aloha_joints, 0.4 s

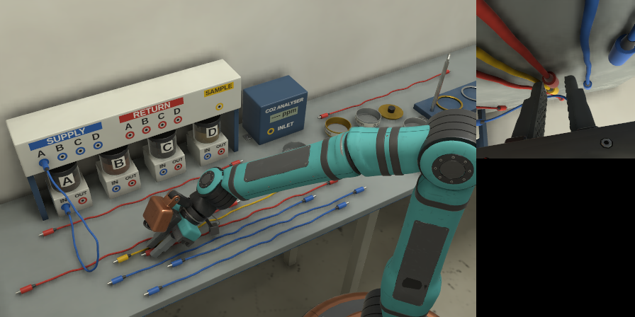R joints -47 -5 130 72 37 -101, 368 525 22, -5 79 -61, -100 -7 0, 21. Camera -466 633 1056, 69 -27 -67, -36 -93 1
[-0.829, -0.086, 2.266, 1.262, 0.645, -1.757, 0.19]

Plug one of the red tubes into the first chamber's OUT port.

[-0.836, -0.084, 2.279, 1.282, 0.635, -1.778, 0.19]
